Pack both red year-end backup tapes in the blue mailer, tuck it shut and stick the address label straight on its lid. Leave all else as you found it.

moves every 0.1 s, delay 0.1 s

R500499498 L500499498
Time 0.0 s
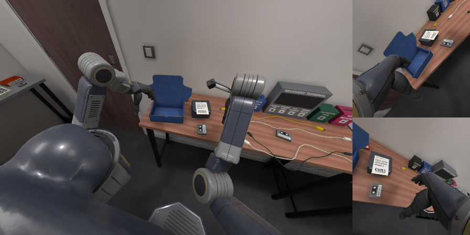C548 R559597344500600500551500586096t515488623i521606624m504606625r487607622l472604602e528601271 L466589347500600500449500414096t515512623i521394624m504394625r487393622l472396602e410599305

R501499499
R502498500501499500500
R504496501502498500500
R506493502504497500500e510502502 L501499499
R508490503505496499500e515503503
R511488504506495499500e516503504
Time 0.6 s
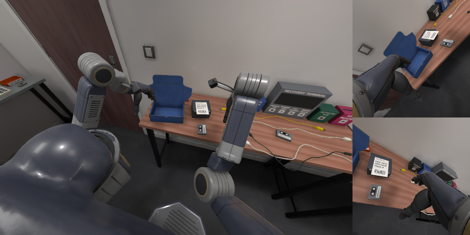C548 R560595345500600503548497587096t515488623i521606624m504606625r487607622l472604602e530601272 L466589347500600500449500414096t515512623i521394624m504394625r487393622l472396602e410599305

R512486505507493499500e519503505
R513484506508492498500e523503504
R514481505509491497500e525504503
R514480504510490497500e528504502
R513479502511488496500e532505500
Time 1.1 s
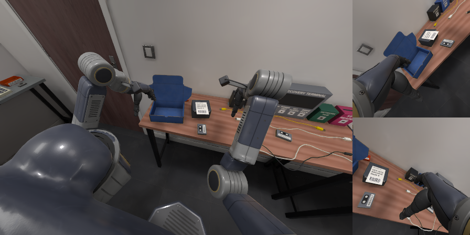C548 R567587349503599517536483592096t515488623i521606624m504606625r487607622l472604602e541603274 L466589347500600500449500414096t515512623i521394624m504394625r487393622l472396602e410599305

R514479500511487494500e535505498
R515480497510487493500e538505496
R515483494509487493500e540504494
R517487490507487493500e541504491
R520492486504489493500e542503487
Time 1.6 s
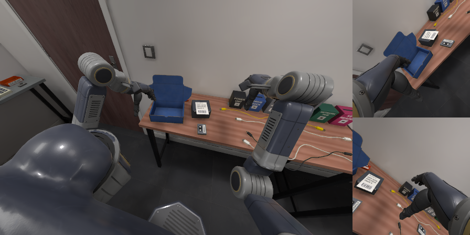C548 R575576351508593536510463592096t515488623i521606624m504606625r487607622l472604602e561606272 L466589347500600500449500414096t515512623i521394624m504394625r487393622l472396602e410599305

R524497483502492493500e542503484
R528502480500494494500e541503480
R532506476498496495500e540502477
R534510473496497496500e539501474
R534514470494498496500e537501471
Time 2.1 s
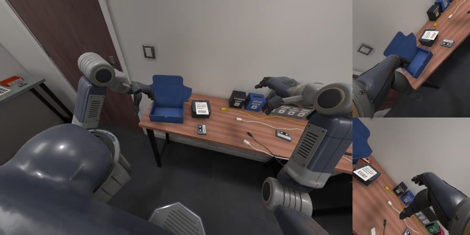C548 R589576341514591540491461592096t515488623i521606624m504606625r487607622l472604602e584607263 L466589347500600500449500414096t515512623i521394624m504394625r487393622l472396602e410599305

R533515468493498497500e534501468
R531516466493498498500e530500465
R528518464493499498500e527501462
R525519462492499499500e524501461
R523520461492498501500e520500462
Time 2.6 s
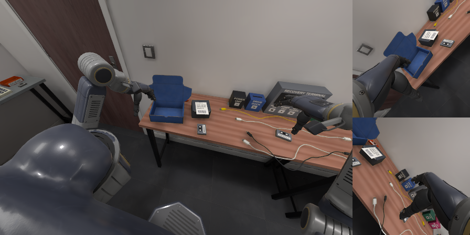C548 R607585324518594529486473595096t515488623i521606624m504606625r487607622l472604602e602608244 L466589347500600500449500414096t515512623i521394624m504394625r487393622l472396602e410599305

R520519461492498502500e516500461
R516519462492498502500e512499462
R512519462492499503500e509499463
R509518463493499503500e506500464
R507516465494499504500e503500466
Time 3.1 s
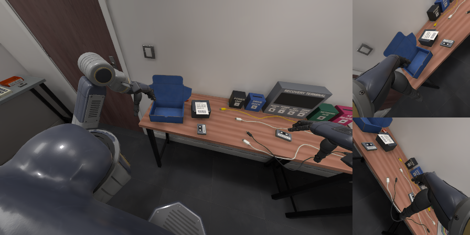C548 R617596302515598515483488598096t515488623i521606624m504606625r487607622l472604602e610609222 L466589347500600500449500414096t515512623i521394624m504394625r487393622l472396602e410599305

R505515467494499505500e501499469
R503513469495499504500e500499472
R501511472496499504500e499499474
R500510475496499505500e498499478
R499509478496499504500e497499481
